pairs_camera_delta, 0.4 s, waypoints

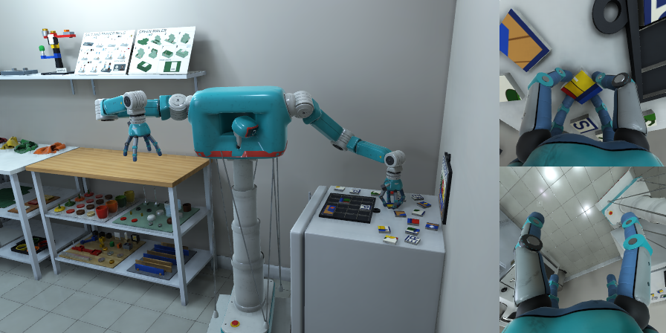R -432 -53 1569, 4 95 31, 99 0 -15, 126, tips 0 -73 123, 72 0 123, 0 72 123, -72 0 123. L 644 170 1773, 4 95 31, -100 3 2, 43, tips 0 27 124, 29 0 123, 0 -29 123, -27 0 124. Base. Camera 756, -4 -95 -31

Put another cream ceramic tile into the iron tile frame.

R: position x=+0 y=+1 z=+0 index index_x=+0 index_y=+0 index_z=+0 ring ring_x=+0 ring_y=+0 ring_z=+0 | L: position x=-16 y=-23 z=-8 rotation rx=-0.5 ry=-3.8 rz=-1.0 grip=-17 thumb thumb_x=+0 thumb_y=-14 thumb_z=-5 index index_x=-18 index_y=+0 index_z=-7 middle middle_x=+0 middle_y=+19 middle_z=-7 ring ring_x=+17 ring_y=+0 ring_z=-7 | base forward=+0 left=+0 turn_left=+0.0
